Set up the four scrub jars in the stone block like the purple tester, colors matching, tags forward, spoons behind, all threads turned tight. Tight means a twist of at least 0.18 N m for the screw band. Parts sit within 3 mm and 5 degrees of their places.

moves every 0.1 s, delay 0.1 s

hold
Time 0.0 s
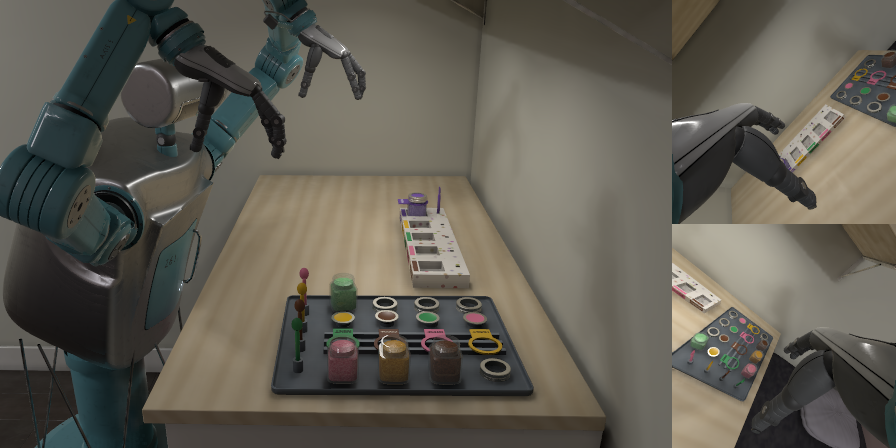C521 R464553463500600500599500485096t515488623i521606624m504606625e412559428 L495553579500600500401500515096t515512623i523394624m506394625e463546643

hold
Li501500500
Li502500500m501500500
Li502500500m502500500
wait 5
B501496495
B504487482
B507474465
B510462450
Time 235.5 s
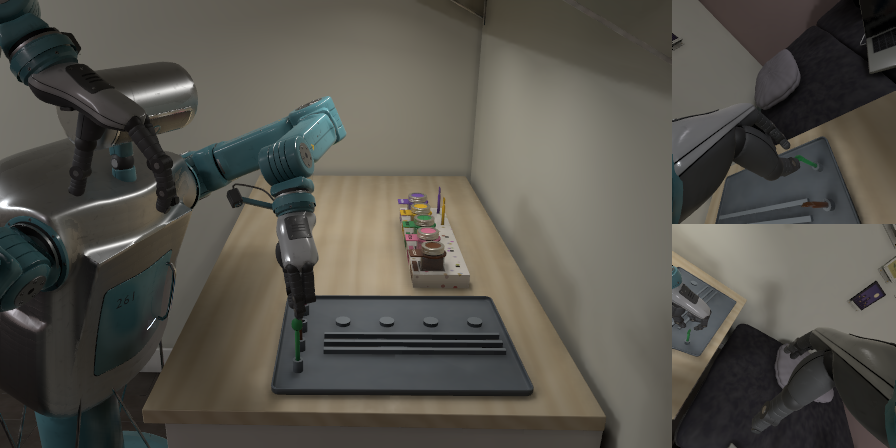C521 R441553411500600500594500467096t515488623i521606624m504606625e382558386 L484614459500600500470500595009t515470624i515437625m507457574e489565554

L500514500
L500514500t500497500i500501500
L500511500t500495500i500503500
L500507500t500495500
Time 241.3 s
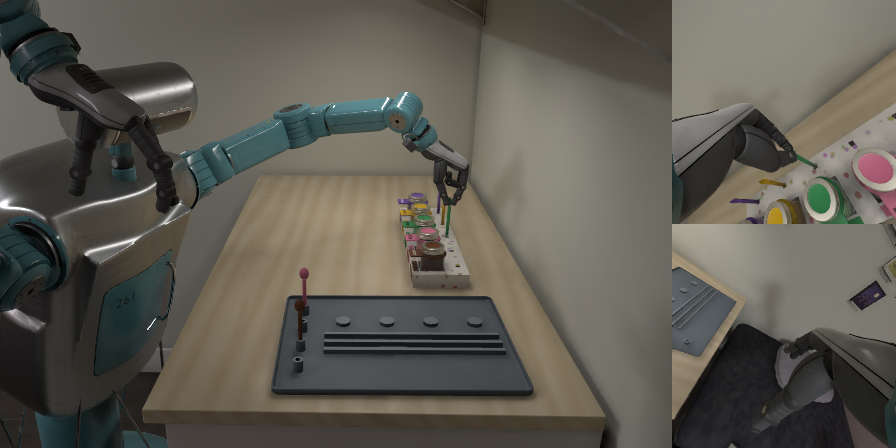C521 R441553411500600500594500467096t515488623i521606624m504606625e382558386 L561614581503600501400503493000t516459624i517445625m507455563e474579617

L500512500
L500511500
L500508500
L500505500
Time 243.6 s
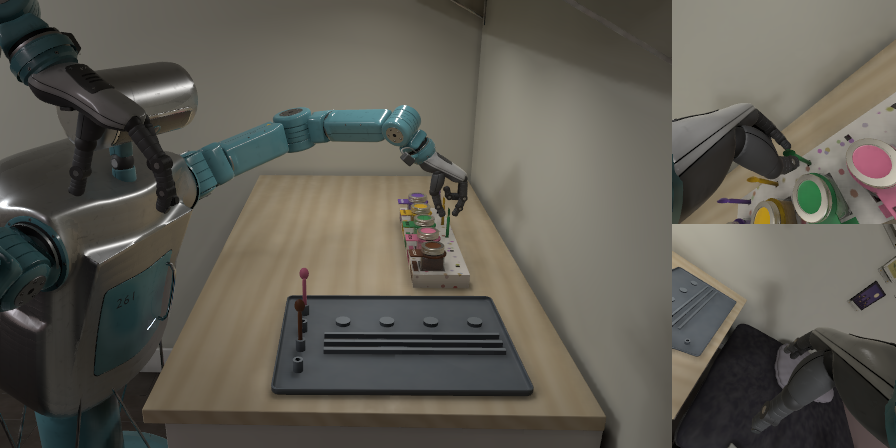C521 R441553411500600500594500467096t515488623i521606624m504606625e382558386 L561619581503600501400503494005t516467624i516438625m506456571e473581618

L500496500t499503500i499498500m500500502
L500490500m500500502
L499484499m500500502
L497481496t500501500i500499500
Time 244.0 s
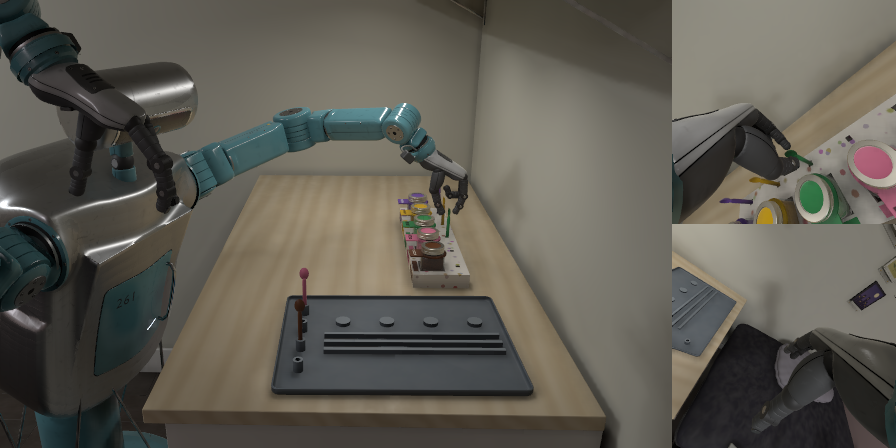C521 R441553411500600500594500467096t515488623i521606624m504606625e382558386 L561617581503600501400503494008t515470624i515437625m506456573e473580617

L490481490500502500500
L481484481499506500500e493493504
L473489475498510500500
L469493470497514501500
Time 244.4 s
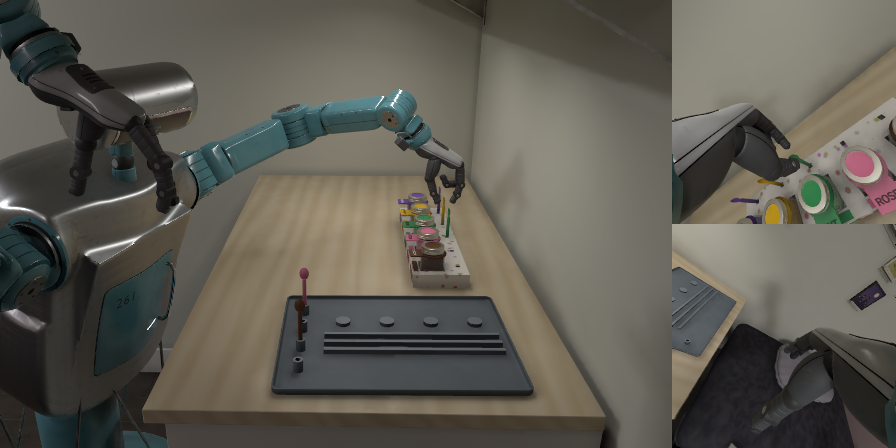C521 R441553411500600500594500467096t515488623i521606624m504606625e382558386 L555609575504600500400504499009t515470624i515436625m506456574e471578619

L467496469496517501500
L467498468496518502500
L467499468496518502500
L467500467496519502500
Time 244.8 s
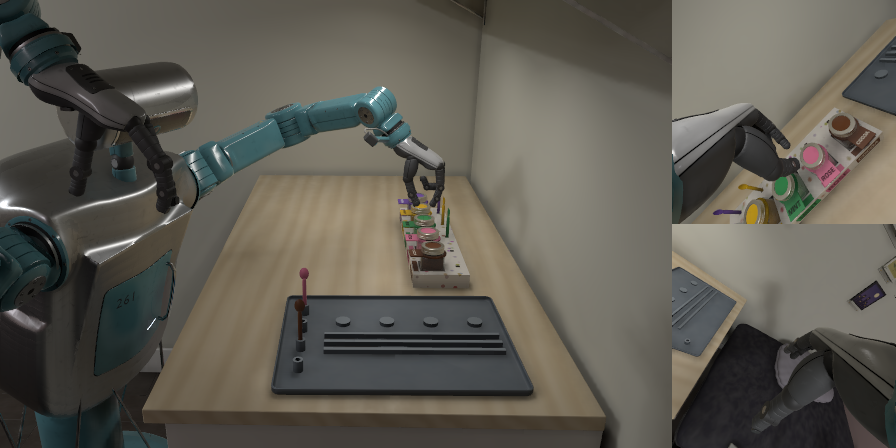C521 R441553411500600500594500467096t515488623i521606624m504606625e382558386 L542608561502600494403503523009t515470624i515436625m506456574e469580622

L467500468496519502500e496500503
L467501468496518503500e498497501
L467500467496518503500
L467500467497518503500
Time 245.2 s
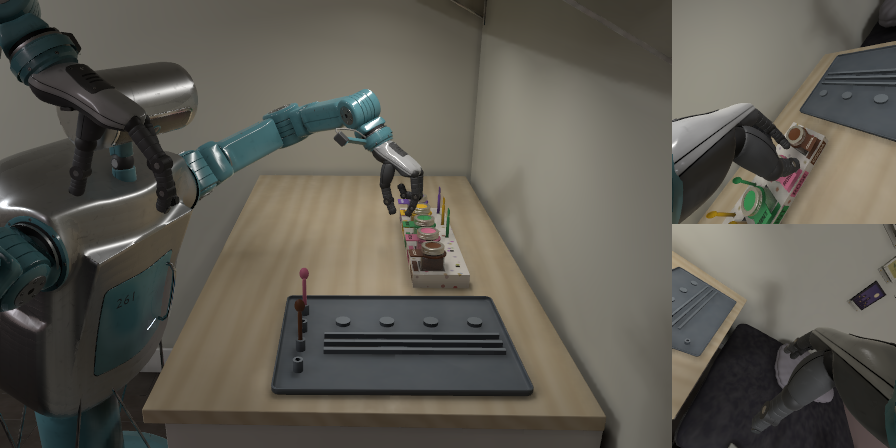C521 R441553411500600500594500467096t515488623i521606624m504606625e382558386 L527608547497599489412502548009t515470624i515436625m506456574e468579622

L468501468497518503500
L468501468497518503500
L468501467497519504500
L467500467497519504500
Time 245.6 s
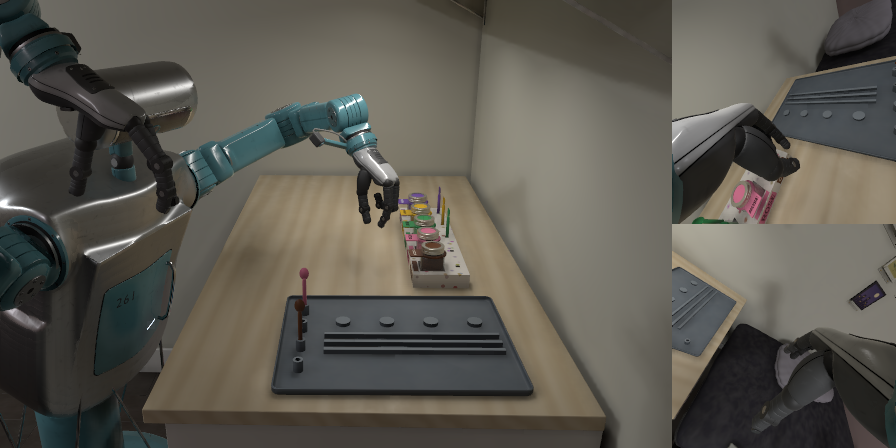C521 R441553411500600500594500467096t515488623i521606624m504606625e382558386 L513608533490599487428501569009t515470624i515436625m506456574e471579619

L468501467498518504500e511492486
L468501467498518504500e512491484
L467501467498518504500e513493483
L467502467498517504500e515495480
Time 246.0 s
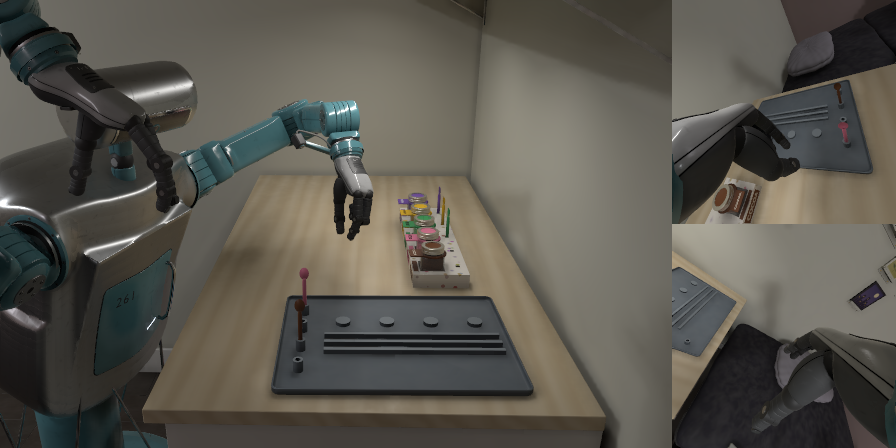C521 R441553411500600500594500467096t515488623i521606624m504606625e382558386 L499608519481597488449500586009t515470624i515436625m506456574e476575613

L469503469499515504500e515495478
L472505472499511503500e513495479
L479508478499507502500e510498484
L486510486e506500491
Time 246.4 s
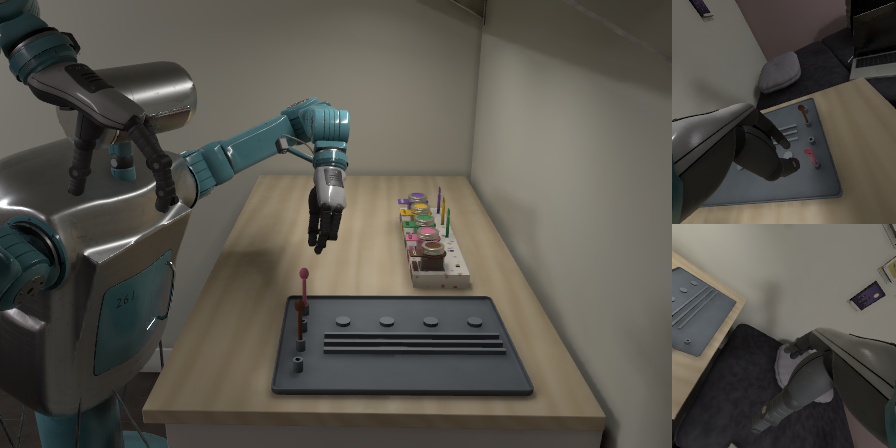C521 R441553411500600500594500467096t515488623i521606624m504606625e382558386 L487610506474596491467500594009t515470624i515436625m506456574e482573604

L493509493e502500497
L498507498
hold
hold
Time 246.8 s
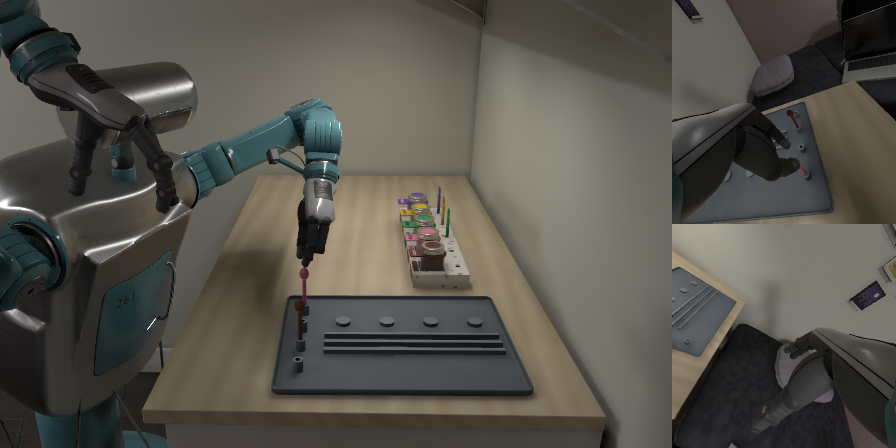C521 R441553411500600500594500467096t515488623i521606624m504606625e382558386 L484613504474596491469500595009t515470624i515436625m506456574e483574603

hold
hold
L500506500
L500512500
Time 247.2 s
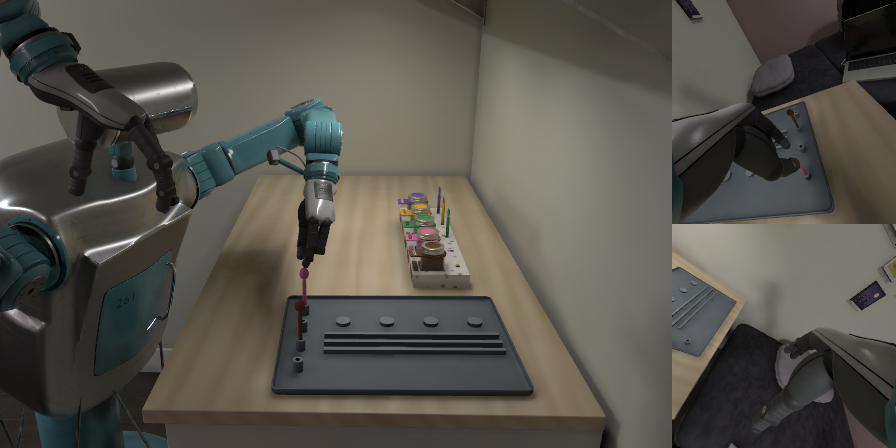C521 R441553411500600500594500467096t515488623i521606624m504606625e382558386 L484614504474596491468500595009t515470624i515436625m506456574e483574603

L500515500
L500515500t500498500i500502500
L500511501t500496500i500504500
L500507500t500496500i500504500
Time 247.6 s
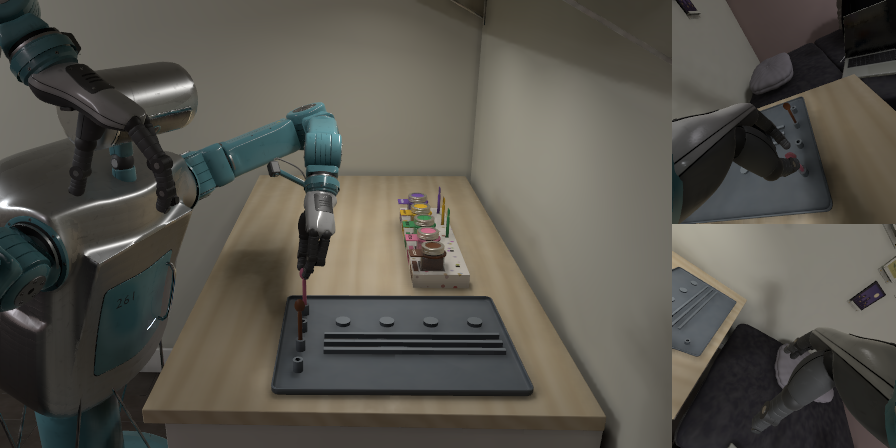C521 R441553411500600500594500467096t515488623i521606624m504606625e382558386 L484620504474596491468500595007t515469624i515438625m506456574e483576603

Lt500496500i500505500
Lt500496500i501505500
Lt500496500i501505500
Lt500496500i501505500
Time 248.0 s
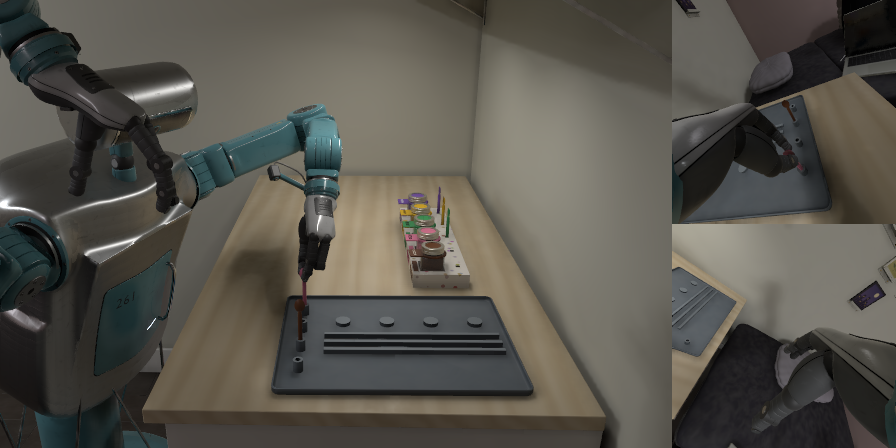C521 R441553411500600500594500467096t515488623i521606624m504606625e382558386 L484621504474596491468500595000t515464624i516444626m506456574e483577603

Lt500496500i500505500
Lt500496500i500505500
Lt500498499i500503499
Lt500494498i501507497m500500498
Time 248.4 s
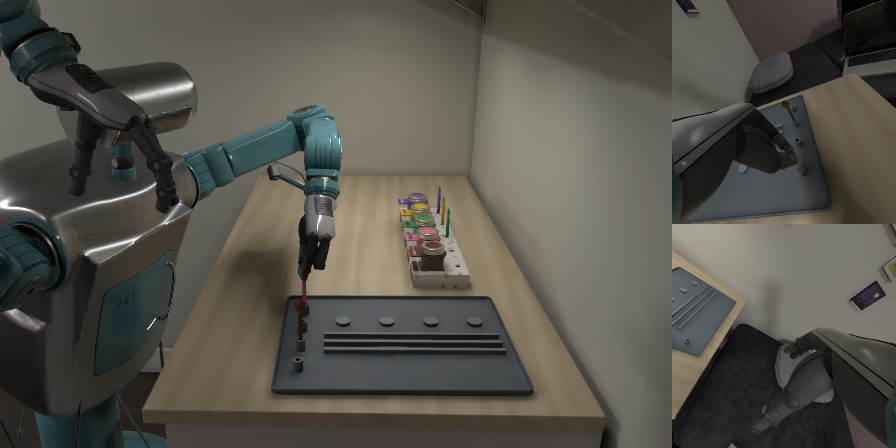C521 R441553411500600500594500467096t515488623i521606624m504606625e382558386 L484620504474596491468500595000t515463625i516447626m506456574e483577603

L501499500t501489496i502509496m500500497
L500494500i501507497m500500497
L500486500i501505497m500500497
L501480501i501505497m500500497
